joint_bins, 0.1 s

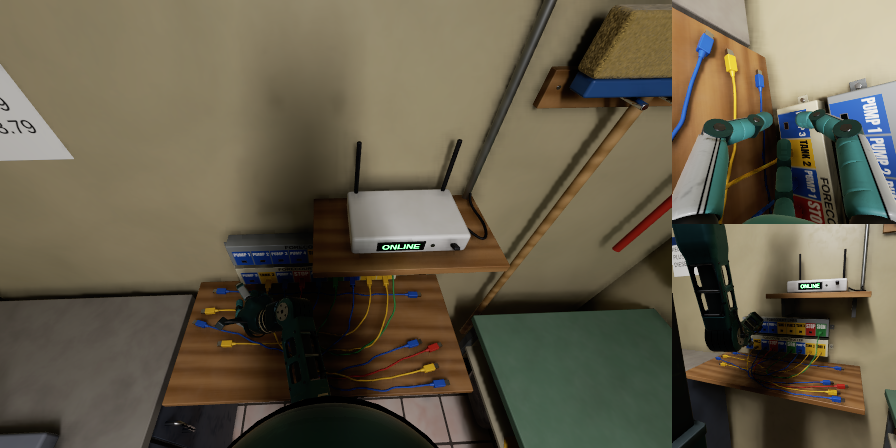R joints -14 6 92 46 -78 14, 524 243 1003, 73 53 -43, 68 -54 50, 33, tips 0 -24 152, 21 12 152, -22 13 152. Torso joints 834. Base. Camera 110 -2 1733, 68 -2 -73, -3 -100 0

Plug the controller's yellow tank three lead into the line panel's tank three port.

127 137 121 126 115 124 56 128 128 128 128 128 128 128 128 128 128 128 128 128
